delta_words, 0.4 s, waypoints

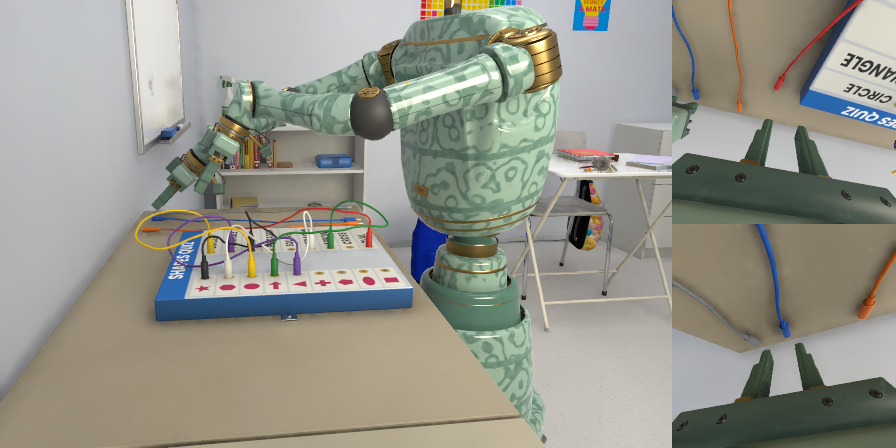R -428 313 1349, -70 71 1, 0 1 -100, 30. L -283 236 1167, -51 85 -13, 22 -2 -98, 30. Base. Camera 359, 0 26 97, 100 -1 0

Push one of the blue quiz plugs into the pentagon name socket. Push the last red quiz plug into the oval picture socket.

R right 0 tipaway 0 L left 22 down 64 away 13 cw 16 tipleft 12 B500500500
